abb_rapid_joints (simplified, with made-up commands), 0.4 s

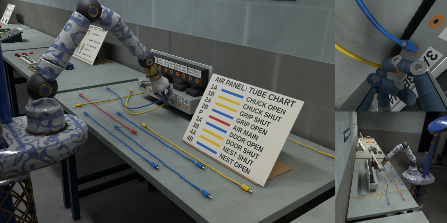R joints 4 30 1 107 6 13 -10, 628 -29 75, 50 0 -86, 86 1 50, 25, tips 0 28 101, 10 -14 137, -8 -14 137. Torso joints 522. Base. Camera -276 -1269 609, 55 76 -36, 81 -58 2
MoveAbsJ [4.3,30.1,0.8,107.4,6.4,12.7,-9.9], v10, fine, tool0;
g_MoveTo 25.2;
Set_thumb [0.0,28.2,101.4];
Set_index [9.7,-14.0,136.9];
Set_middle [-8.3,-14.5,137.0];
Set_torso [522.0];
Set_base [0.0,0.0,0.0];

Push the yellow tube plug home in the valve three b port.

MoveAbsJ [4.2,31.6,0.7,104.9,6.4,12.7,-9.8], v30, fine, tool0;
g_MoveTo 9.4;
Set_thumb [0.0,28.7,100.9];
Set_index [-6.4,-1.2,134.3];
Set_middle [8.5,-2.5,133.3];
